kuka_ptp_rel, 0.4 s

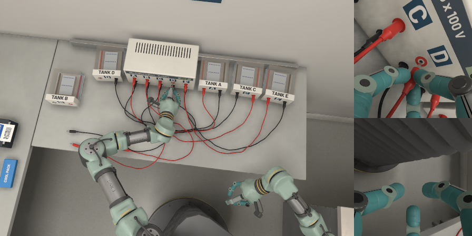R joints 67 16 -69 99 148 -117 29, 333 33 86, -58 28 -76, 4 95 32, 25, tips 0 -20 147, 18 11 147, -18 10 146. L joints 53 72 -73 111 26 -75 -66, 572 508 74, 79 41 -44, 39 21 90, 7, tips 0 9 146, 11 -6 145, -12 -6 145. Torso joints 306. Base. Camera 239 238 1242, 20 15 -97, 58 -81 0

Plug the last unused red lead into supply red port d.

R: PTP_REL {A1 0.00, A2 -0.04, A3 -0.01, A4 -0.07, A5 -0.01, A6 -0.01, A7 -0.03}
R: GRIP(26.1)
L: PTP_REL {A1 0.58, A2 -0.69, A3 0.13, A4 -2.11, A5 0.32, A6 1.73, A7 -1.58}
L: GRIP(0.0)
